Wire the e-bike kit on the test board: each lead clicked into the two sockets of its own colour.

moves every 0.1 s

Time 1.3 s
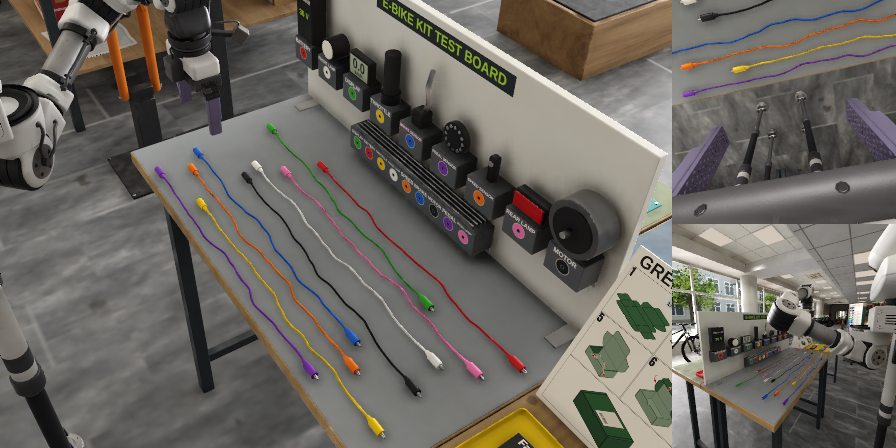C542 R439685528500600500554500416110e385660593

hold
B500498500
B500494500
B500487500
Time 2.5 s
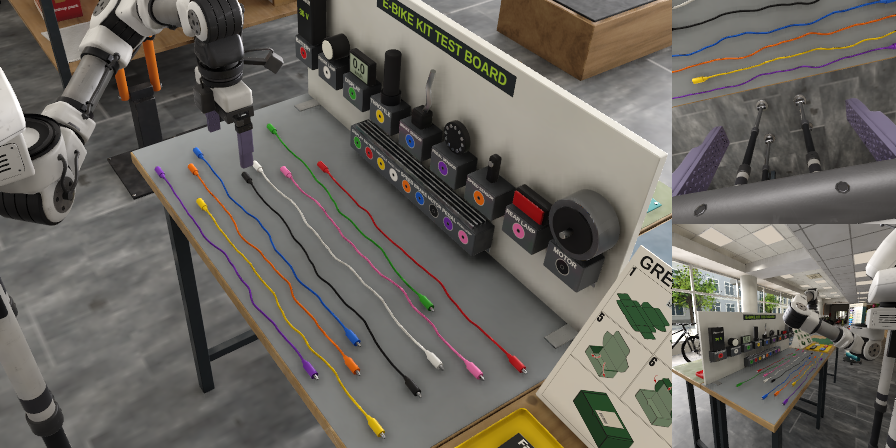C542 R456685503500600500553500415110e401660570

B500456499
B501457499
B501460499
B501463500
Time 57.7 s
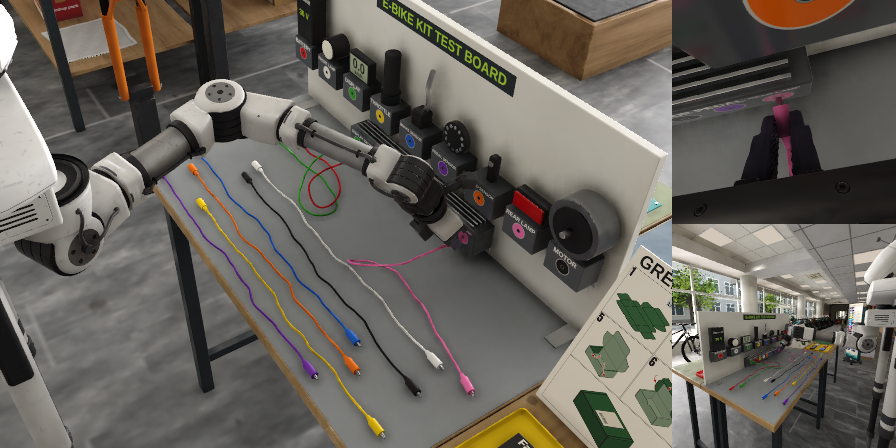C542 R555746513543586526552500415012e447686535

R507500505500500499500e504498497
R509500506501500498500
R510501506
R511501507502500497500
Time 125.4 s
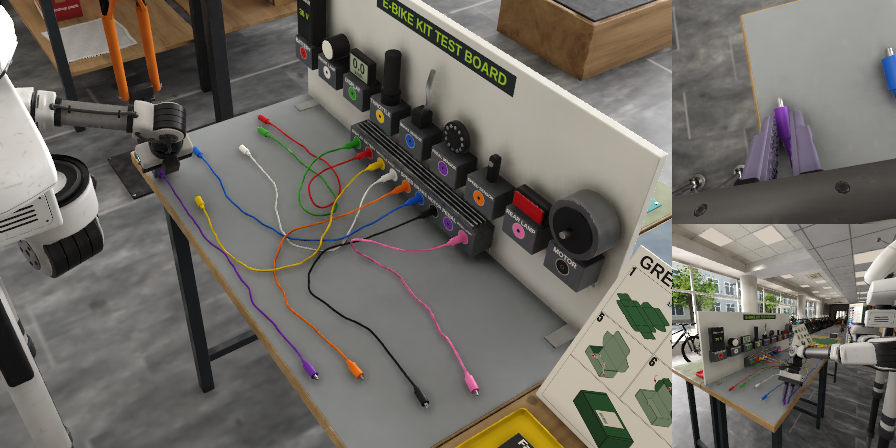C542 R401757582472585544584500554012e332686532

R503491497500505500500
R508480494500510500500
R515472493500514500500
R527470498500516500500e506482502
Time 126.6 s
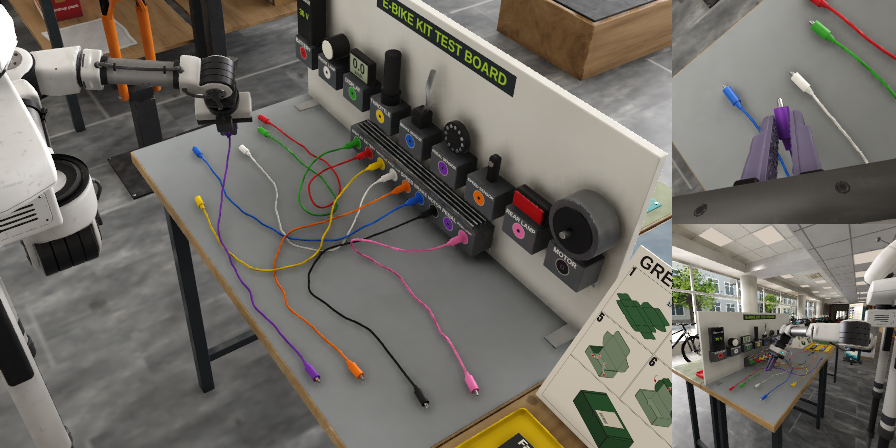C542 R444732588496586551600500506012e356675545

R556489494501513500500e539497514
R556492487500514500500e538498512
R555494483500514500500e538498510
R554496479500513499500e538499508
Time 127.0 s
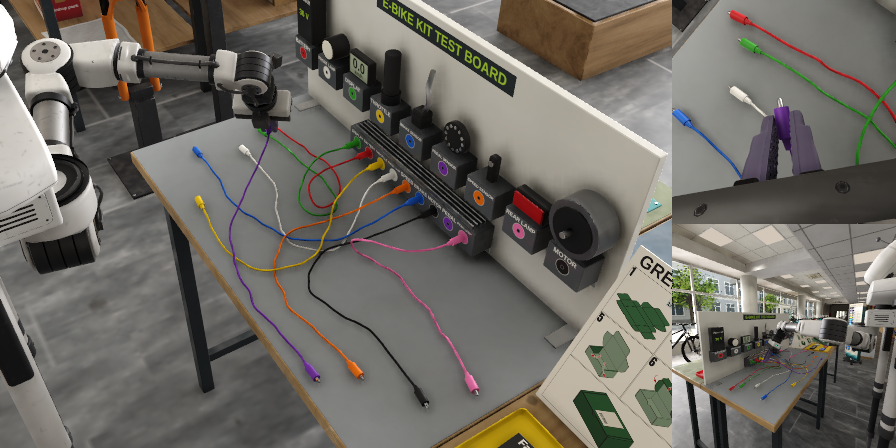C542 R466728583506586551599501488012e372674550

R552498475500513499500
R551500471500512500500
R549502469500512500500e539502504
R548503467500512500500e539501502
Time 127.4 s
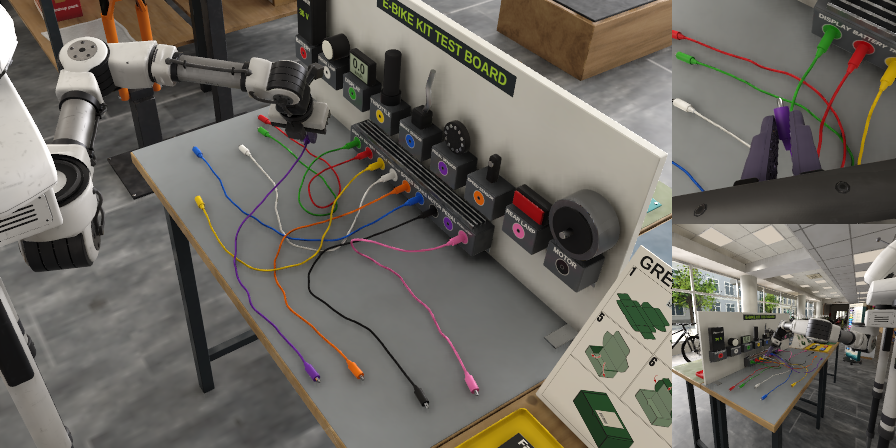C542 R485728574513586549596500473012e388675553

R547503467499512500500e538501500
R546504465499512500500e539504499
R545504463500512500500e538504497
R543505461500513499500e538504495
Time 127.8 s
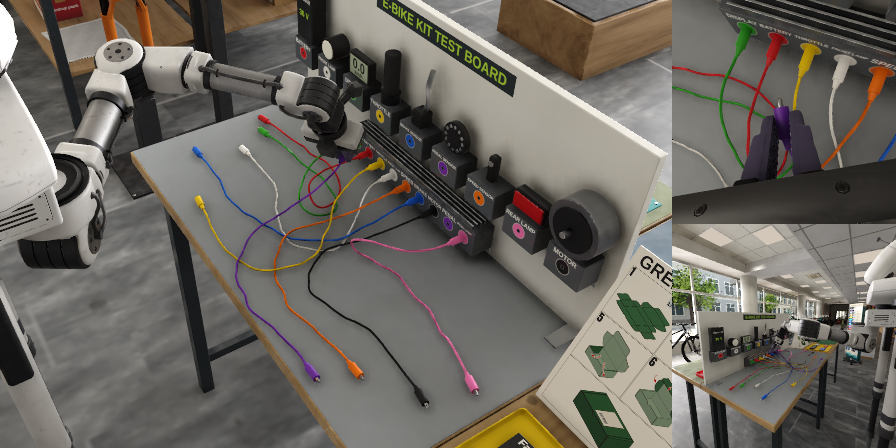C542 R506730558522586545589501455012e404676552

R542506459500513499500e537505494
R539507458500512500500e536506493
R537509456500512500500e536506491
R534510454500512500500e534506490
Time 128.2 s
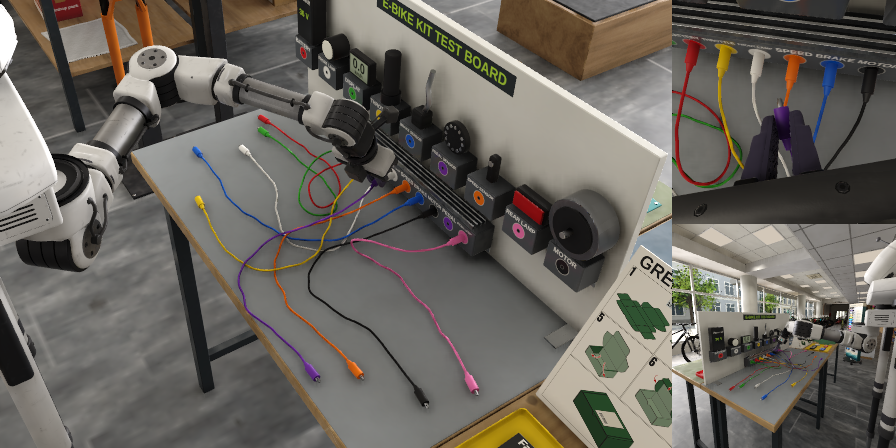C542 R522733541530586541580501440012e419678549

R532511453500512500500e533507489
R531512454499513500500e532507488
R531516458499514500500
R529520471500516500500
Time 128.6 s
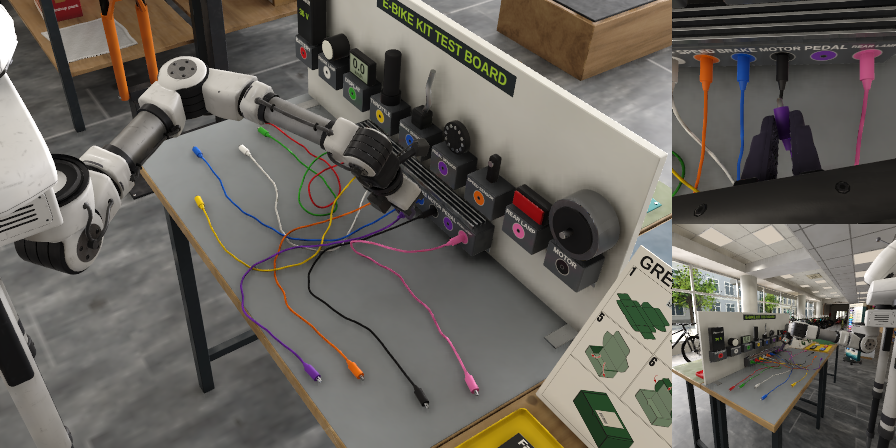C542 R533737524535587535570500429012e432681544

R526524485500516500500
R519520497500513499500
R511514502500508499500
R504507502500504499500
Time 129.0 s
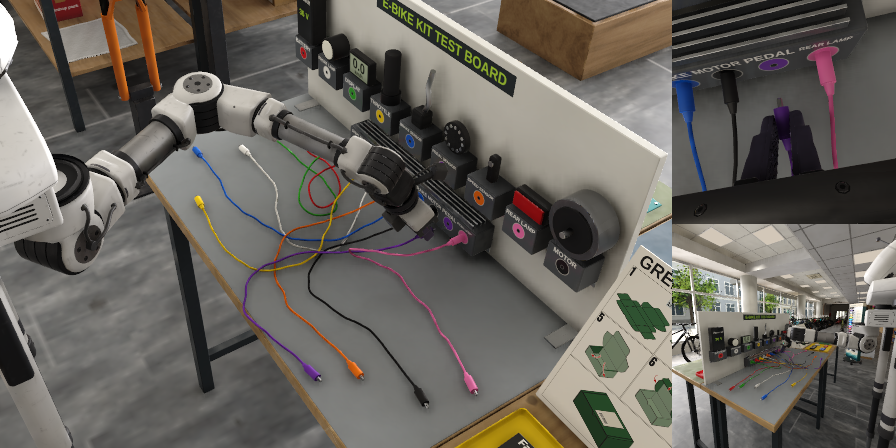C542 R542746519542586528554500416012e437687543

hold
R500500500
hold
hold
R503499502
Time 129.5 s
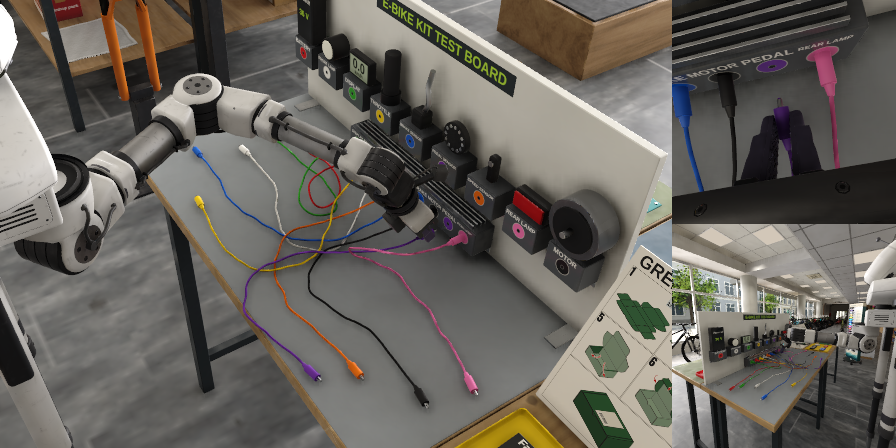C542 R543746519543586527553500415012e436688543

R506499504e503497498
R510500506501500499500
R513500508501500498500
R512500508
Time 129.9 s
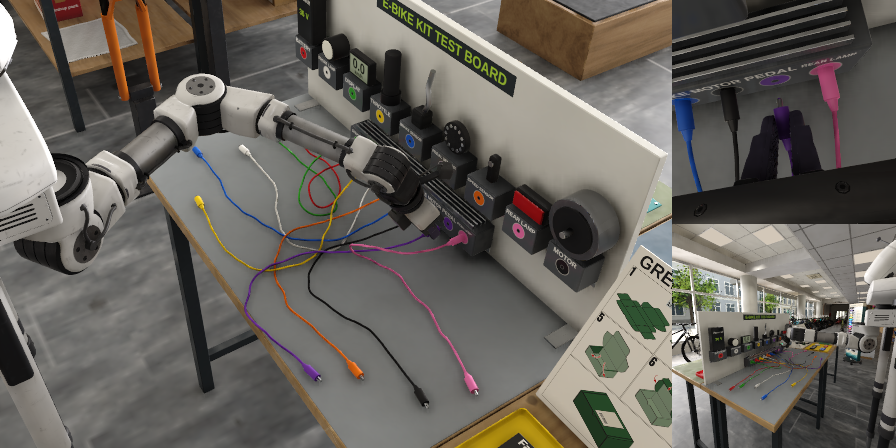C542 R546746521544586528553500415012e438688542

R510499507
R508500505501500499500
R508500505
R508500505501500499500
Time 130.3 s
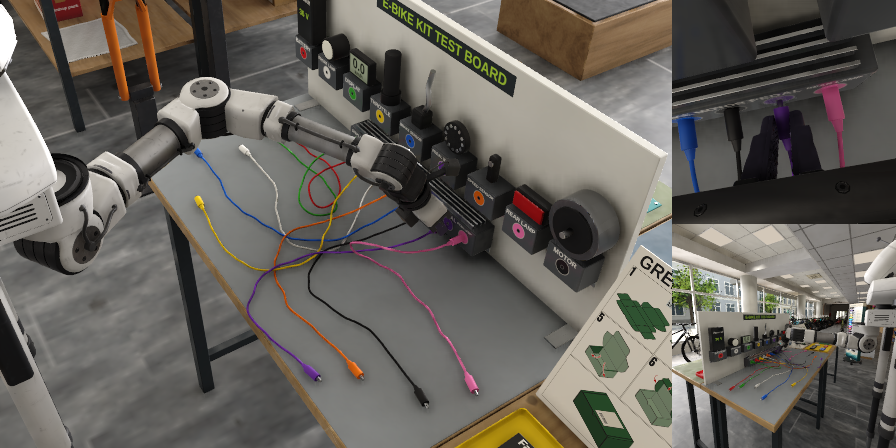C542 R550746523545585528553500415012e440689541

R509501506501500499500
R509501506501500498500
R508501506501500498500
R508501506
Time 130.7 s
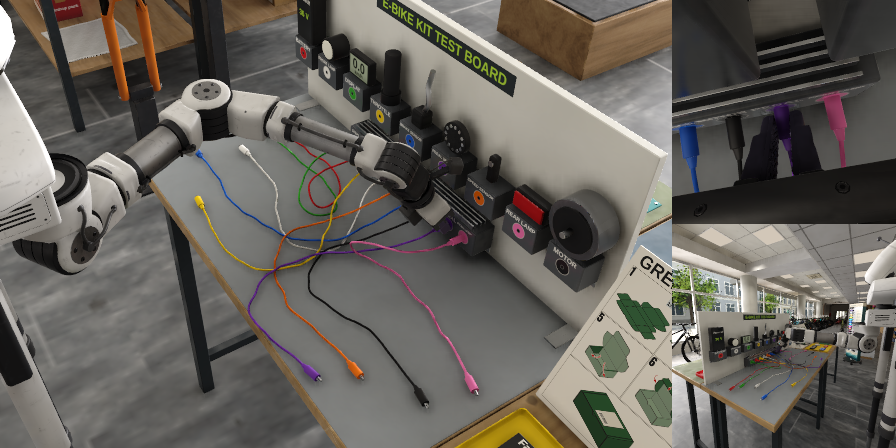C542 R551746524544585528553500415012e441689540

hold
R506501504e499497500
R503501502501500498500
R501501501500500499500
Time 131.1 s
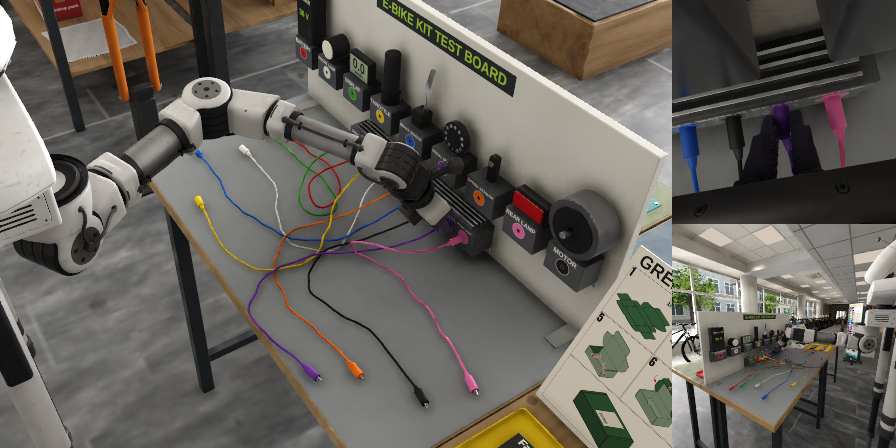C542 R551746524544585528553500415012e441688540

R500501500
R500501500500500500500
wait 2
R500501500500500500512
hold
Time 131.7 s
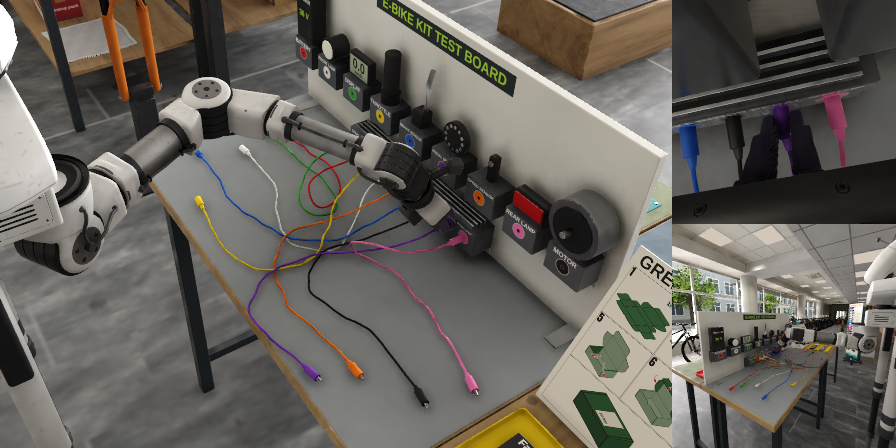C542 R551746524545585528553500415012e441688540

hold
hold
hold
hold
R500499500
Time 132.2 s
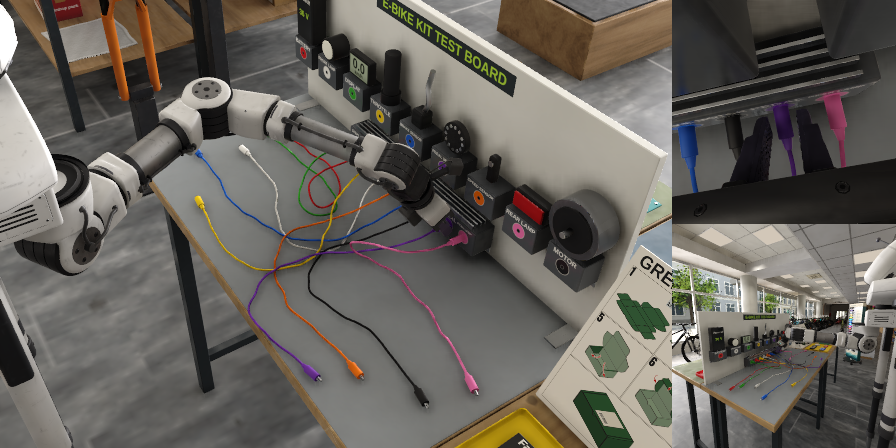C542 R551746524544585528553500415024e441688540

R498496499500502500500
R496492497500506500500
R494486494500511500500
R492481490499515500500
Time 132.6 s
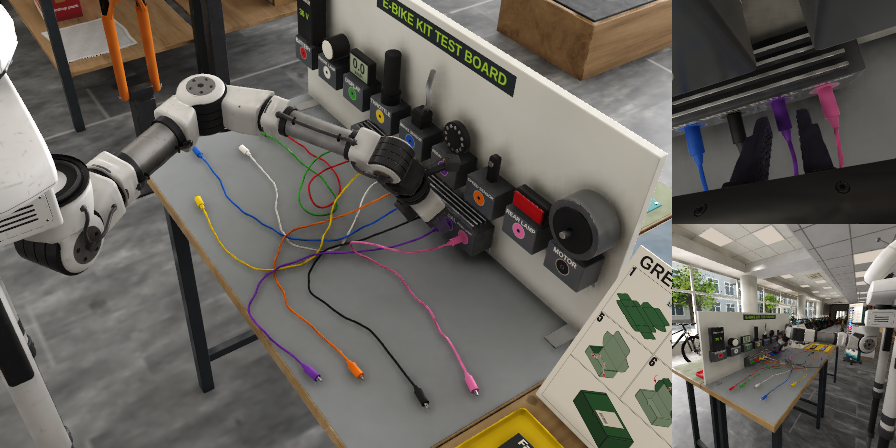C542 R549742522547585524544500410024e438687542

R493481484499518500500
R496485479500519500500e492495504
R501491472500520500500e499495500
R504494468500520501500
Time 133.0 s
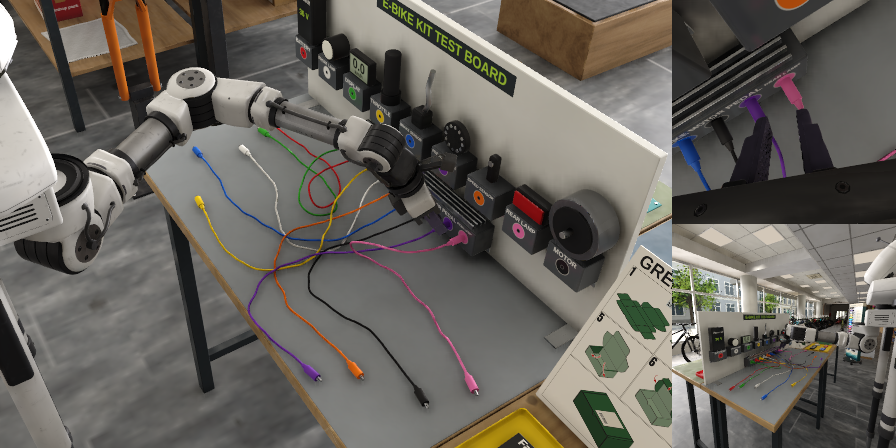C542 R548737513551585510519500402024e434685544

R505497465500520501500
R504497465500520500500
R504498466500520500500
R504498466499520500500
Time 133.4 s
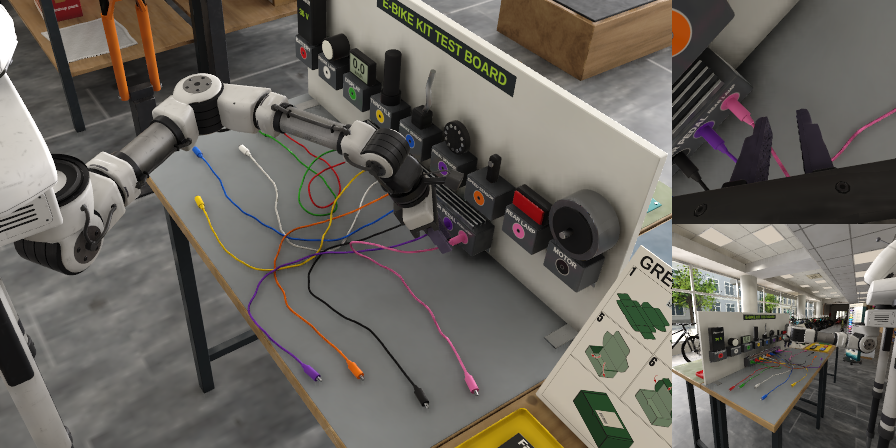C542 R550735499551586496491501400024e437687542

R505498466499520500500e511505494
R504499466500520500500e512505493
R504499466500520500500e513505492
R503501466500519500500e514506491
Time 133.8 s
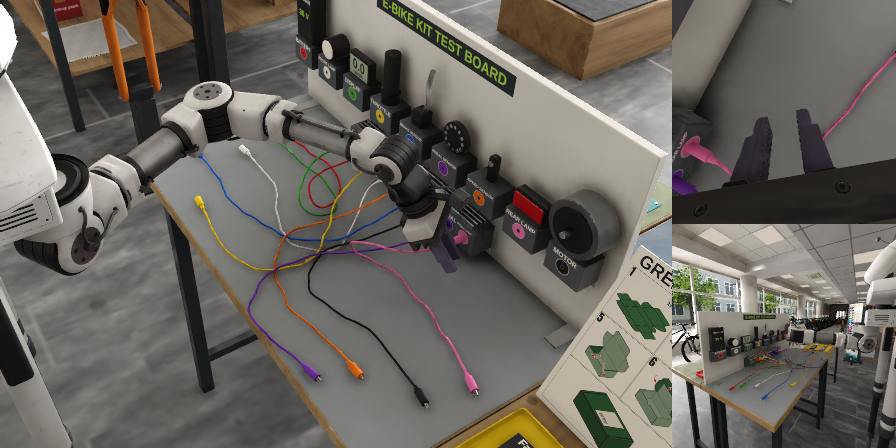C542 R551735485548586481464500407024e442690539

R503501466500519500500
R503501466500520500500
R503502467500520501500
R503503467500520500500
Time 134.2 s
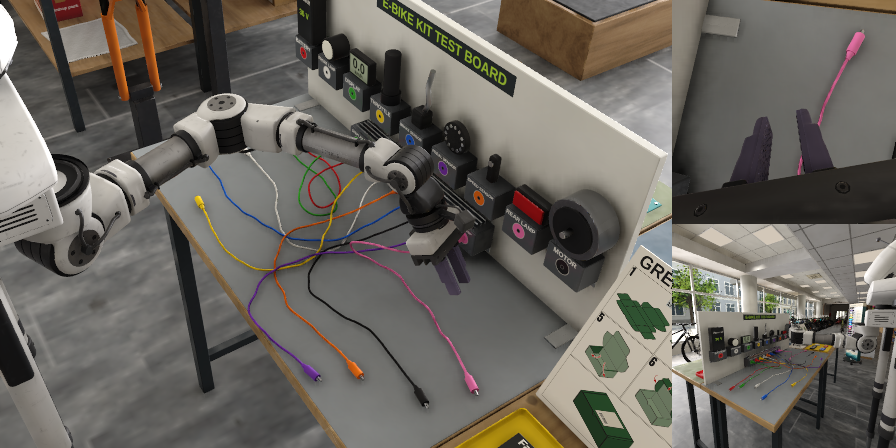C542 R552736473541586471442500418024e449693535

R503503466500520500500
R502504467500520500500
R502504467500520500500e520505482
R502505467500519500500e520504480
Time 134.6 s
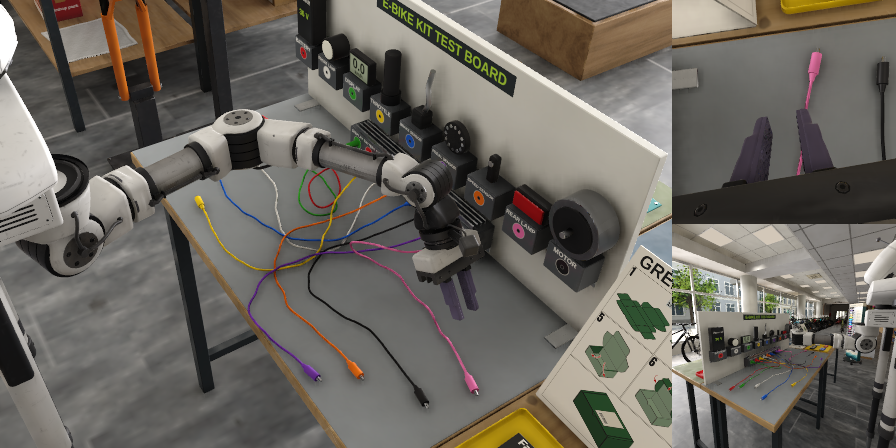C542 R553737458530586459420500441024e456697528

R503507466500519500500e520506478
R502512466500519500500e521509476
R502519467500519500500
R502523469501517500500
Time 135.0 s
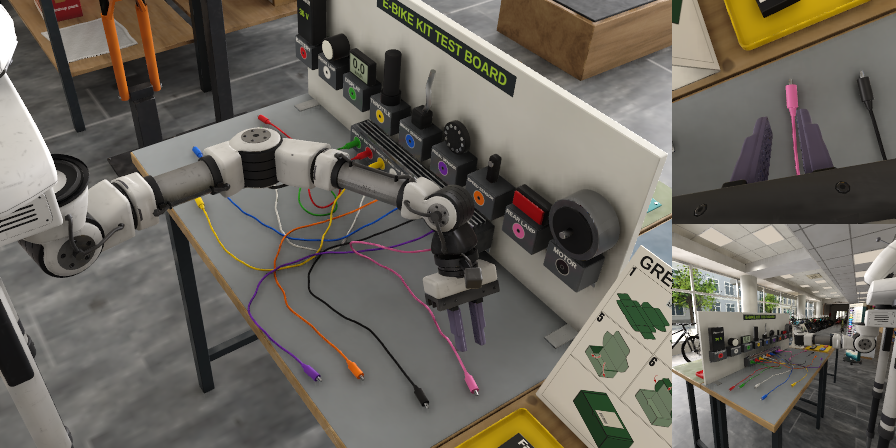C542 R554743445518586453407500464024e464700519

R502519476501513500500
R501514485500508500500
R500507494500504500500
hold
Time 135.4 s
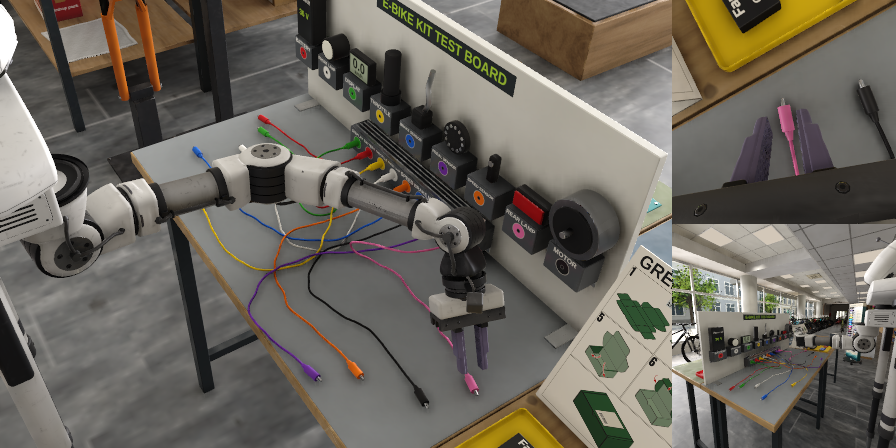C542 R554748439513587452403500474024e468704513

hold
hold
R501505499
R501511497
R501517497
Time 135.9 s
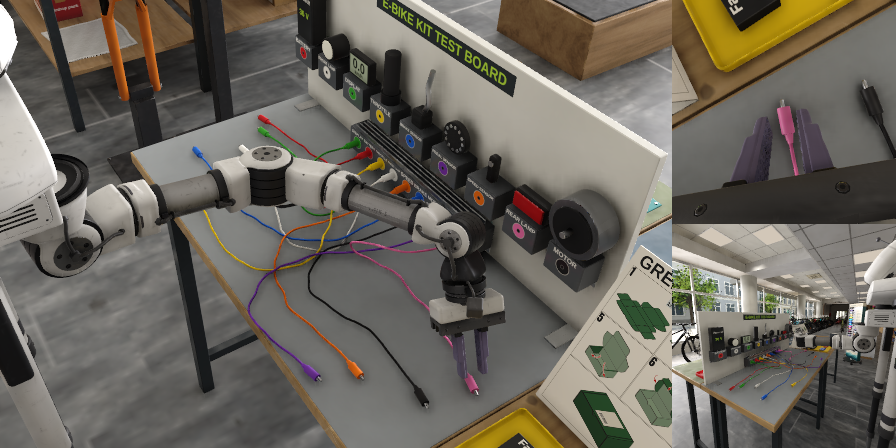C542 R554751438513587452403500474024e468705512

R501518498
R501516498e499506499
R500512498e500504499
R500506500e500501500
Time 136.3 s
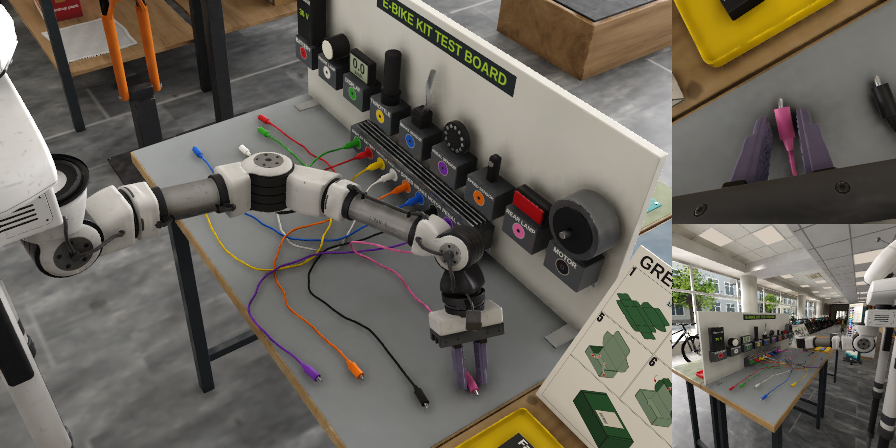C542 R555756438513587452403500474024e468708511

R500503500
hold
R500502500
R500502500500500500476
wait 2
